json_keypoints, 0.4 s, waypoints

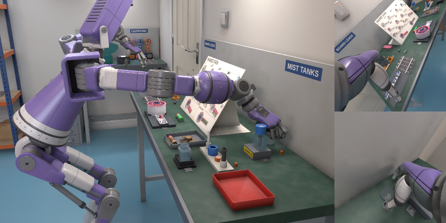R 734 -441 33, 29 17 -94, 49 -87 0, 30, tips 16 16 107, 16 78 108, 7 43 74, -10 40 66. L 339 401 187, 0 0 -100, -82 57 0, 96, tips 15 12 123, 21 -106 124, 4 -106 125, -13 -107 122. Base. Camera 116 -1382 480, 22 93 -31, 97 -23 -1
{"right": {"points": [698.2, -460.7, 145.6, 721.3, -418.8, 32.7, 745.7, -462.2, 32.6], "thumb": [15.7, 15.8, 106.9], "index": [16.2, 78.0, 108.0], "middle": [6.6, 43.4, 74.0], "ring": [-9.8, 40.3, 65.6]}, "left": {"points": [338.7, 401.2, 306.8, 291.2, 433.9, 186.7, 386.6, 367.9, 187.0], "thumb": [15.0, 12.0, 123.1], "index": [21.1, -105.6, 124.2], "middle": [4.0, -106.2, 125.3], "ring": [-12.6, -106.9, 121.5]}, "base": [0.0, 0.0, 0.000]}

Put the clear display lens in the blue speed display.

{"right": {"points": [692.9, -452.5, 110.4, 717.1, -410.8, -2.3, 741.6, -454.2, -2.1], "thumb": [15.0, 16.3, 106.5], "index": [16.2, 77.1, 108.0], "middle": [6.6, 43.4, 74.1], "ring": [-9.8, 40.6, 65.7]}, "left": {"points": [338.8, 401.1, 306.8, 291.3, 433.8, 186.6, 386.6, 367.8, 186.9]}}
